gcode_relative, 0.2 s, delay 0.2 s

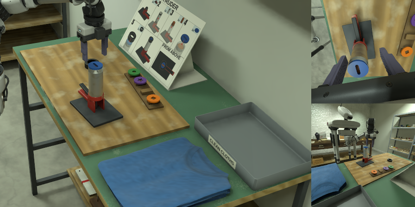R 639 81 221, 0 0 -100, 99 17 0, 68. Base. Camera 16 -1395 1087, 43 72 -55, 88 -48 5

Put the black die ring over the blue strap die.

G91 G1 X12.7 Y37.1 Z-17.0 A-0.2 B0.1 C7.9 S89.5
